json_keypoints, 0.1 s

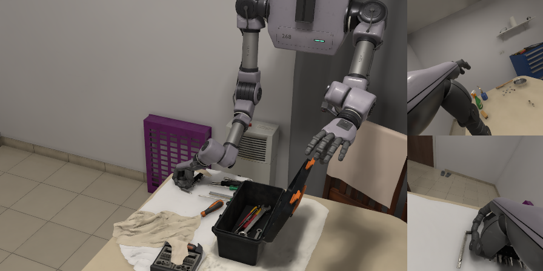R 398 -357 -1, 24 -9 -97, -33 -94 0, 0, tips 15 38 108, 21 49 110, 5 45 65, -12 42 58, -28 39 52. L 773 218 470, 53 -25 -81, -84 1 -55, 96, tips 15 37 107, 29 -132 104, 5 -133 105, -19 -133 102, -45 -125 82. Base. Camera 1916 420 1168, -80 -36 -48, -41 91 0
{"right": {"points": [369.0, -347.1, 114.6, 401.4, -347.9, -1.4, 394.9, -366.8, -1.4], "thumb": [15.2, 37.8, 108.2], "index": [21.0, 48.9, 109.8], "middle": [5.0, 44.6, 64.7], "ring": [-11.6, 41.9, 57.8], "little": [-27.5, 39.2, 52.4]}, "left": {"points": [709.4, 248.5, 567.1, 724.4, 218.8, 438.0, 821.3, 217.2, 501.7], "thumb": [14.8, 37.1, 107.2], "index": [29.0, -132.2, 104.0], "middle": [5.0, -133.1, 105.1], "ring": [-19.0, -133.2, 101.8], "little": [-45.0, -125.0, 81.8]}, "base": [0.0, 0.0, 0.000]}

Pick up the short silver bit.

{"right": {"points": [368.1, -347.4, 117.6, 400.5, -348.4, 1.6, 393.9, -367.2, 1.6], "thumb": [15.7, 42.1, 106.9], "index": [20.1, 44.7, 107.0], "middle": [5.0, 43.6, 66.7], "ring": [-11.4, 41.1, 58.4], "little": [-27.1, 38.5, 53.1]}, "left": {"points": [710.8, 253.0, 570.2, 724.7, 211.8, 444.2, 822.5, 218.6, 506.2], "thumb": [14.8, 30.1, 112.2], "index": [28.0, -125.2, 111.0], "middle": [5.0, -126.1, 112.1], "ring": [-18.0, -126.2, 108.8], "little": [-44.0, -119.0, 89.8]}}
